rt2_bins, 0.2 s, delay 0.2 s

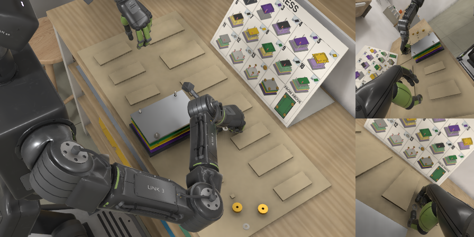R 542 -89 2, -1 1 -100, 100 1 -1, 12, tips 17 28 106, 17 66 107, 7 44 74, -10 40 66, -21 39 60. L 437 267 129, 0 0 -100, -25 97 -1, 30, tips 15 -25 125, 24 -69 126, 6 -70 126, -10 -40 66, -21 -39 60. Base. Camera 3 -709 1191, 30 50 -81, 86 -52 0

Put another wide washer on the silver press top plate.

0 128 128 128 128 128 128 242 128 130 128 128 126 128 128 128 128 128 128 128 128 128 128 128 128 128 128 128 128 177 128 128 128 128 128 128 128 128 128 128 128 128 128 128 128 128 128 128
